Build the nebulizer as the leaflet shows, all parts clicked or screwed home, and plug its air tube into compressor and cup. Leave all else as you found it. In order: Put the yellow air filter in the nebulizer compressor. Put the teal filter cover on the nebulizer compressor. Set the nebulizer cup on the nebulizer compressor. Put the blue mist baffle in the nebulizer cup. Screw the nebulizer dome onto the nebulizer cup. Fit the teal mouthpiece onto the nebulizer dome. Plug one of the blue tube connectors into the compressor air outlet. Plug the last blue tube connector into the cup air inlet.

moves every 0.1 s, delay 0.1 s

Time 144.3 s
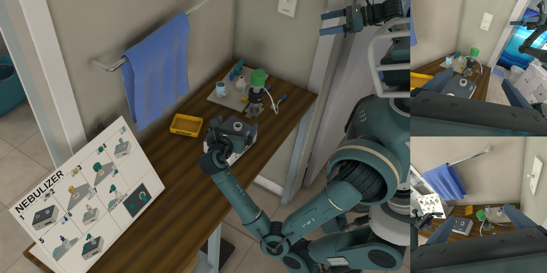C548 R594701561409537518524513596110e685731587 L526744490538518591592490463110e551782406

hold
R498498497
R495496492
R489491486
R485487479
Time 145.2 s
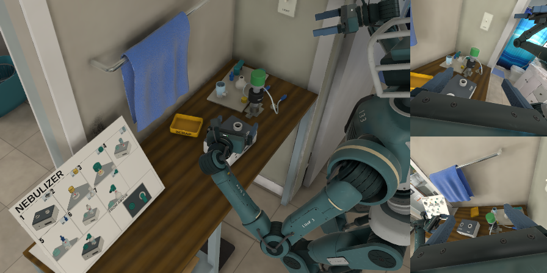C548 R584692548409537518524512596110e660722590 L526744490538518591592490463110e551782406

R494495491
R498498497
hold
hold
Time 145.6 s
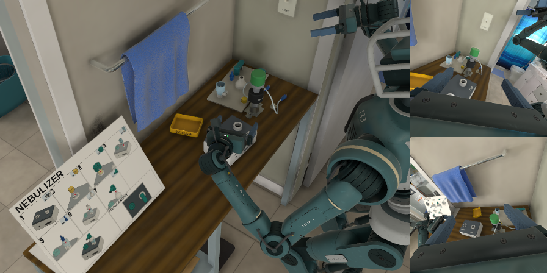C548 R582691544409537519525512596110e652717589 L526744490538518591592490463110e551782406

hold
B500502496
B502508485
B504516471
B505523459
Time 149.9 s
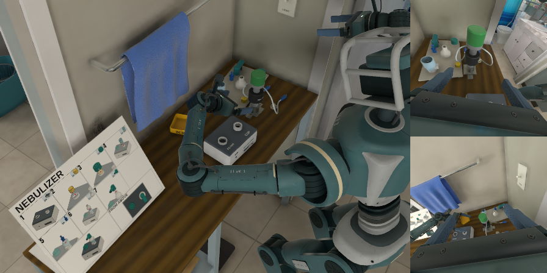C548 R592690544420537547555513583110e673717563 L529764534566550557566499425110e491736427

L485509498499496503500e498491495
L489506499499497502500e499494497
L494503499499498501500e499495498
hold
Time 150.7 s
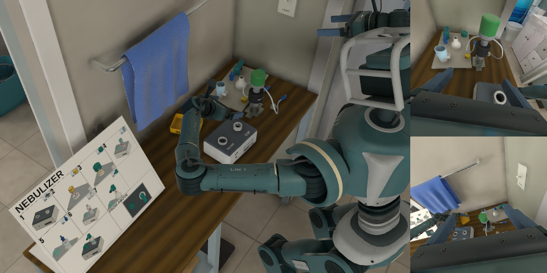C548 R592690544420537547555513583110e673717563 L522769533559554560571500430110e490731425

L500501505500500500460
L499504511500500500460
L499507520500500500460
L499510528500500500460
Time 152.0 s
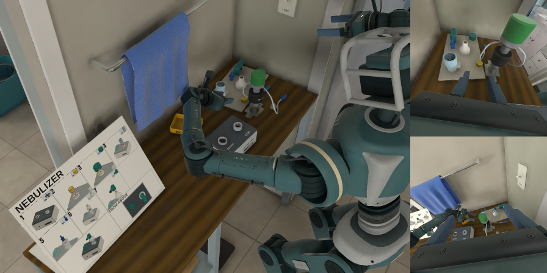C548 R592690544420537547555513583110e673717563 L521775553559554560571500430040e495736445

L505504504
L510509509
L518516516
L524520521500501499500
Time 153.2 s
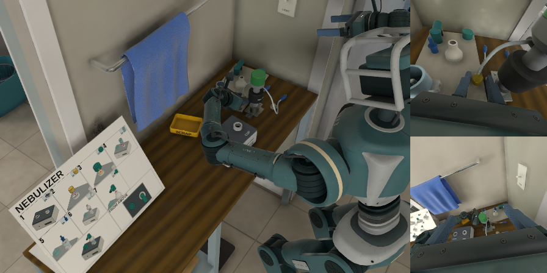C548 R592690544420537547555513583110e673717563 L540792570561553559570499429034e508746464

hold
hold
L500500500500500500486
hold
hold
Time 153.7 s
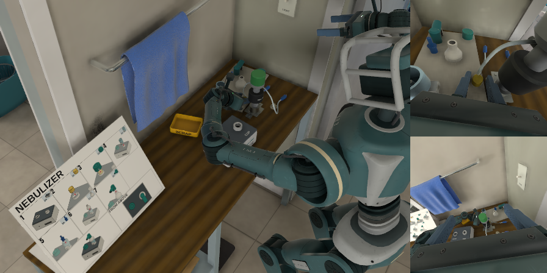C548 R592690544420537547555513583110e673717563 L540792571560553560571499429034e508746465

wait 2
L500500500500500500497
L499499500
L495496496
L490491490
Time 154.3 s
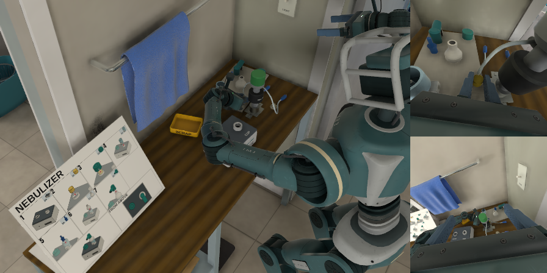C548 R592690544420537547555513583110e673717563 L540792571560553560570499429023e508746465

L482484483
L476479477e480484476
L473475472
L472474468
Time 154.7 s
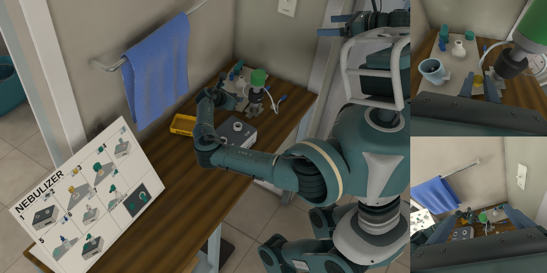C548 R592690544420537547555513583110e673717563 L532784562560553560571500429023e502742457

L475474465500498500500
L480474463500496500500
L485476459500494500500
L489478457500493499500
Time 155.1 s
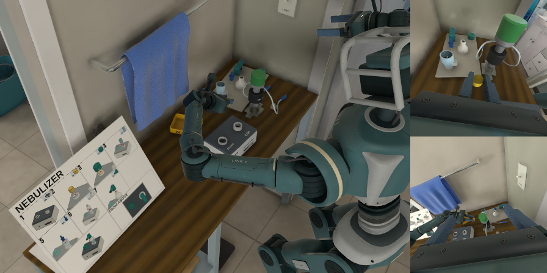C548 R592690544420537547555513583110e673717563 L522773546557553563574500433023e493735440

L491484455500493499500
L491490454500493500500
L491497452499493500500
L491501452499493500500
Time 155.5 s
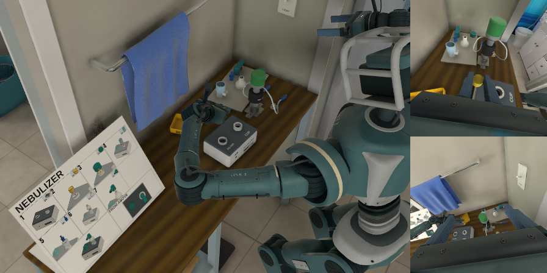C548 R592690544420537547555513583110e673717563 L518767529550553568580500441023e490730416

L491504451500493500500
L491505451500493500500
L491505454500493500500
L492505457500494499500
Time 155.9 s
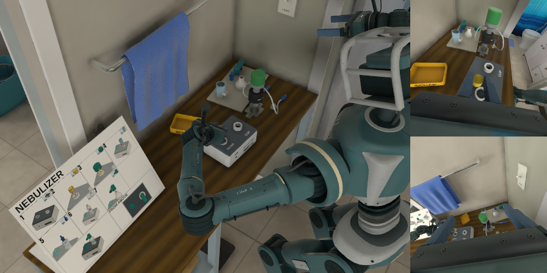C548 R592690544420537547555513583110e673717563 L514768505541553574587500452023e494727393

L494504466500495499500
L496503477500497500500
L498502489
L499501497
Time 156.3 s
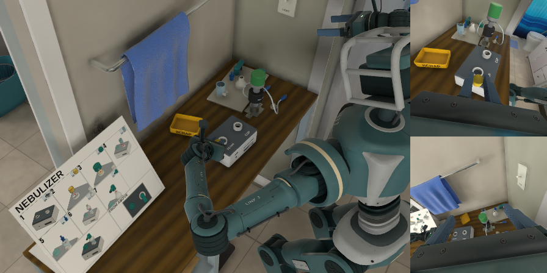C548 R592690544420537547555513583110e673717563 L511770492536553577591500458023e502723378

L500500500499500500500
hold
hold
L502501506
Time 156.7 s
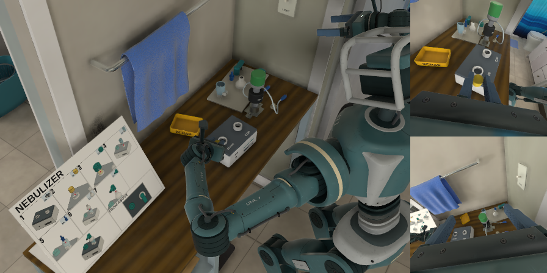C548 R592690544420537547555513583110e673717563 L511770491536553576591499458023e502723377

L505502511
L506503513
L506502512
L505502511
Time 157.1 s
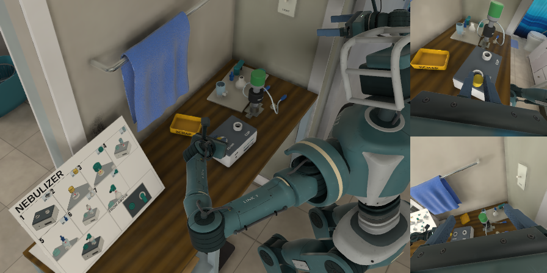C548 R592690544420537547555513583110e673717563 L513770496536553576590499457023e500724380

L505502510
L504503509
L503503508
L503502506
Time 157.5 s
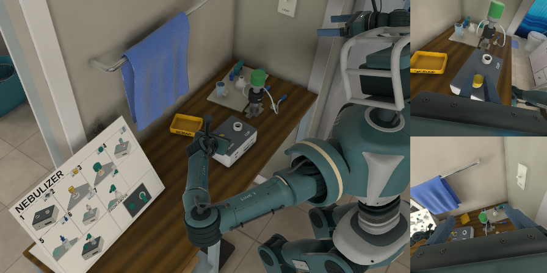C548 R592690544420537547555513583110e673717563 L515771500536553576590499457023e498726384

L502503504
L501505502
L500507501
L500508500
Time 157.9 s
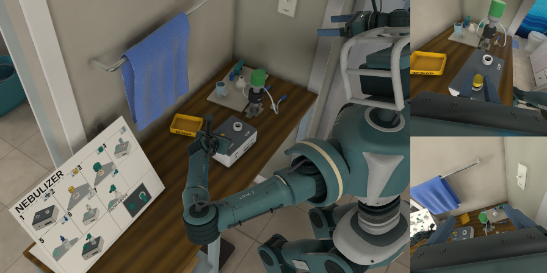C548 R592690544420537547555513583110e673717563 L516773502536553576591499457023e497727386

L500508500
L500505500
hold
hold
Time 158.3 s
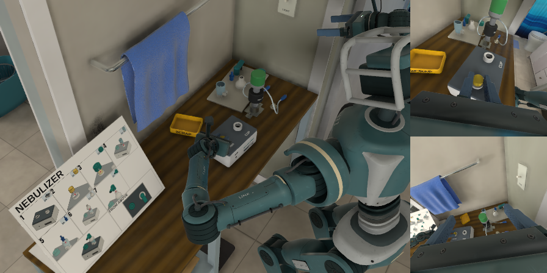C548 R592690544420537547555513583110e673717563 L516776502536553577591499458023e497727387

L500501500499500500511
hold
hold
hold
L499497497
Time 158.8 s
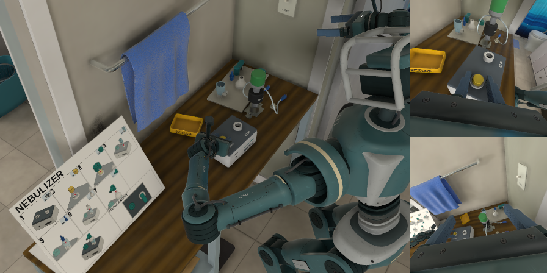C548 R592690544420537547555513583110e673717563 L516776502536554576591499458034e497727387

L496493491
L491488483
L486484476
L480483471
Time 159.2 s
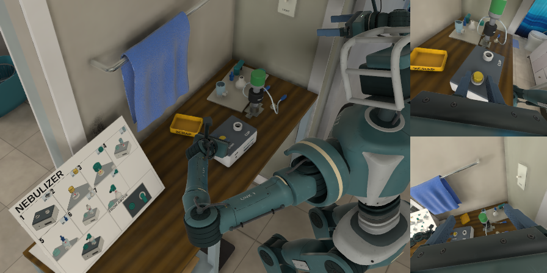C548 R592690544420537547555513583110e673717563 L514773498536554576591499458034e499726383

L476487470
L477491475
L482494482
L490497490
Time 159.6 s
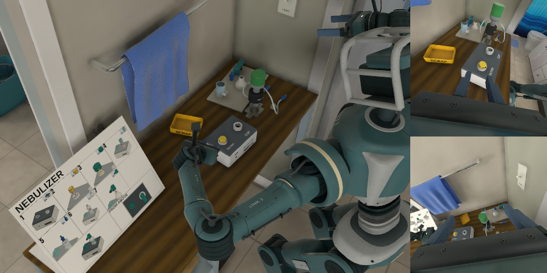C548 R592690544420537547555513583110e673717563 L505767485536554576591499458034e505721373

L496499496
hold
hold
R499501501
R497504504499501499500
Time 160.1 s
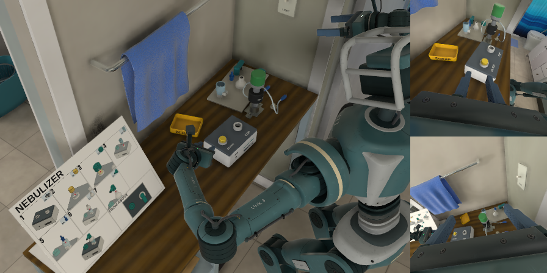C548 R592690544420537547555513583110e673717563 L502767483536554576591499458034e506721372

R494509509497504499500
R490516516494507498500e497502500
R486525522492509496500e499504501
R484533528492512496500e499506501
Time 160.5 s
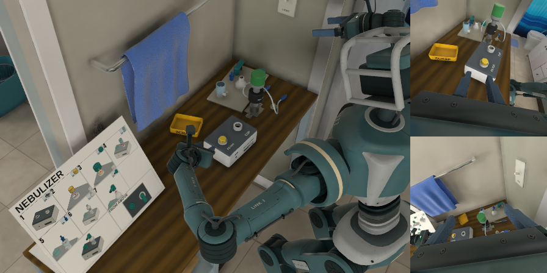C548 R589695548423541550560515579110e672718564 L502767483536554576591499458034e506721372

R484541532492514495500e498505500
R486548534492516494500e497508501
R489554535494517493500e496508501
R493558534495517492500e496510501
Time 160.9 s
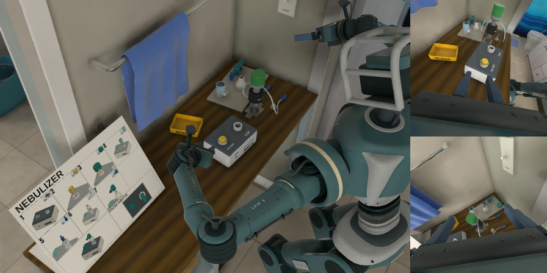C548 R583709559436551557573519565110e671721564 L502767483536554576591499458034e506721372

R497560532497516492500e496508500
R502560529499515492500e499509499 Le500503499
R506556525501513493500e500510500
R508549520502511494500e499507500 L500500500
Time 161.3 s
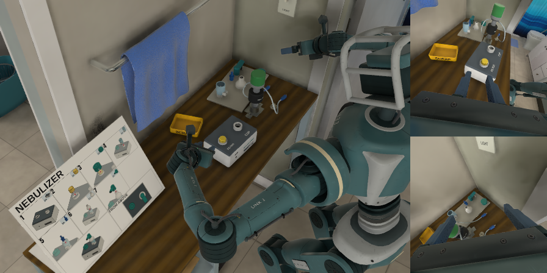C548 R581735574458561567589512544110e670725564 L502766483536554576591499458034e506721372

R509541516502509494500e499506500
R509533512502507495500e499504500
R507524508501505496500
R504512504
